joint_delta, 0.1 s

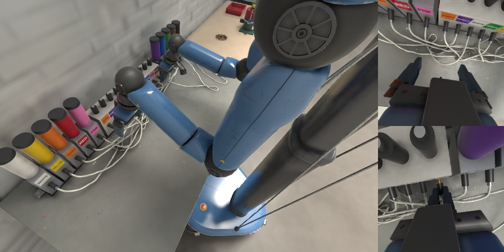R joints -6 7 95 -1 -81 4, 560 -169 910, 37 2 -93, 4 -100 0, 14. L joints -3 -2 123 -2 -105 4, 457 203 990, 28 1 -96, 4 -100 0, 94. Torso joints 775. Base. Camera 99 460 1507, 25 -55 -80, -88 -47 5

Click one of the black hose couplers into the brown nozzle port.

R502520473500512499486 L500502497500500500500 B500500500
